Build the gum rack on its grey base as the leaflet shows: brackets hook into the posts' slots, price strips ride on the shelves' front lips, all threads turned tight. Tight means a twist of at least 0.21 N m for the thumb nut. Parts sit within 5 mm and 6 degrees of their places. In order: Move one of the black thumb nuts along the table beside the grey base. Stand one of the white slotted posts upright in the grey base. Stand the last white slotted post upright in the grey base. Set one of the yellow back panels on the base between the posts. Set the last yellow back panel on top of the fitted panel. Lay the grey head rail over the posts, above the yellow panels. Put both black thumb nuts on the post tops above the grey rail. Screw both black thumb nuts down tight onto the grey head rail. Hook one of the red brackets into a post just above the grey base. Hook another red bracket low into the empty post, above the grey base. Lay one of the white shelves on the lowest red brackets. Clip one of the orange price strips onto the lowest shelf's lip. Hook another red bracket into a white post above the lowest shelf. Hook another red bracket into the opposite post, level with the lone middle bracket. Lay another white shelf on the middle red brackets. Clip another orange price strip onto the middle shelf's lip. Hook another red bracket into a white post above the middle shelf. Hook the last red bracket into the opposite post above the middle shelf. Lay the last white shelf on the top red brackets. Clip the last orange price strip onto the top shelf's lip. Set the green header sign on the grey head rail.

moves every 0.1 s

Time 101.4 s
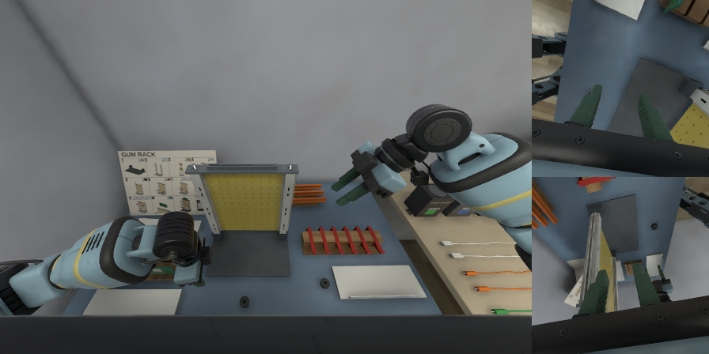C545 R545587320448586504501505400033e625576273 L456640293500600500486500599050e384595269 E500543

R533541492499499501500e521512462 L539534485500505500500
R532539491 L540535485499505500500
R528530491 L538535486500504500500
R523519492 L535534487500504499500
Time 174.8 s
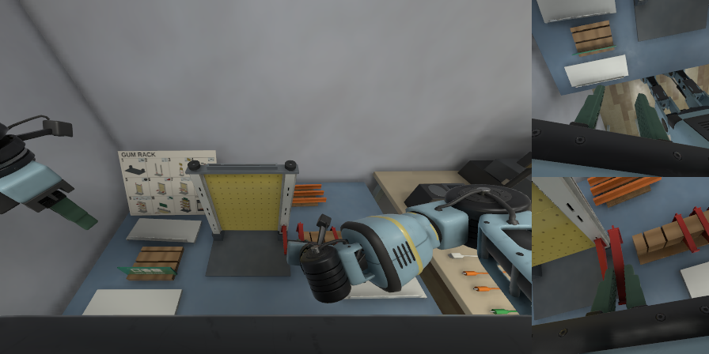C545 R524628312503578563600504491013e599570296 L414573295509600501592492461043e356543245 E500543

R452487493499506500500e442511520
R458491498500505500500e449508513
R468496501500503500500
R482498502501502500500
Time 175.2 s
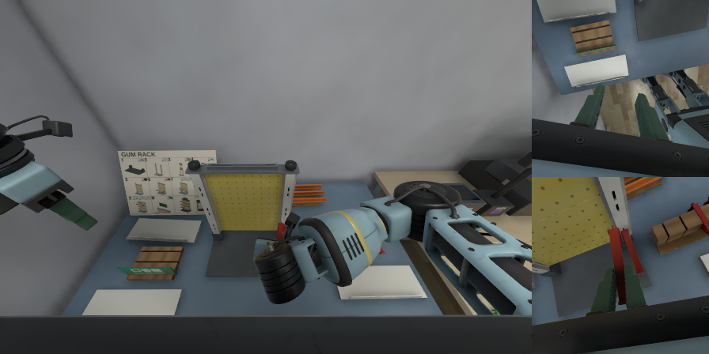C545 R508625311507578562599503484013e578574302 L414573295509600501592492461043e356543245 E500543

hold
L500500500
hold
B500500501
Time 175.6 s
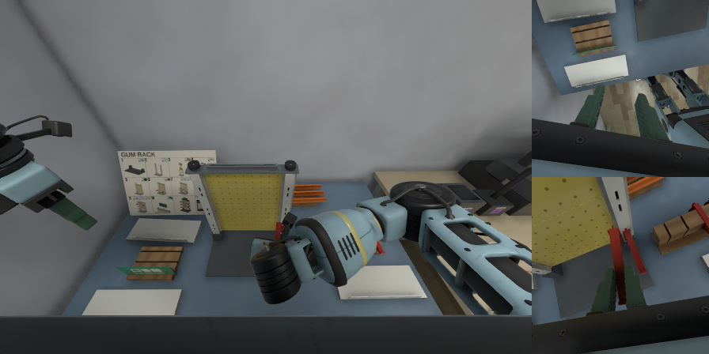C545 R508625311508577563599504484013e576575302 L414573295509600501592492461043e356543245 E500543

B498500509
B494501524
B489501541
B486501555
